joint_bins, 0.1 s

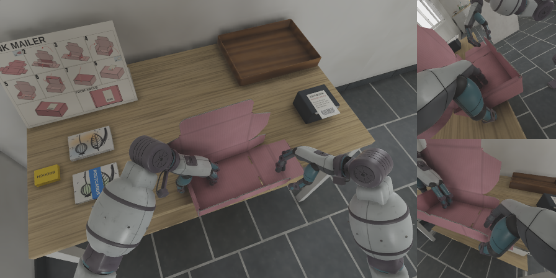R joints 27 18 13 131 47 -93 18, 548 -227 846, -7 46 -88, 100 9 -3, 47, tips 22 25 153, 30 91 155, 6 93 154. L joints 65 31 -39 105 75 -89 -37, 626 59 826, -8 4 -100, -2 100 4, 80, tips 21 -7 154, 30 -108 155, 6 -106 154. Torso joints 421. Base. Camera 329 132 1658, 47 -17 -87, -33 -94 1

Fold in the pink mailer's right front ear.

125 126 139 122 144 132 125 97 128 130 127 128 126 128 128 126 128 128 128 128 128 128 128 128 187 128 128 128 128 128 128 128 127 128 128 128 128 128
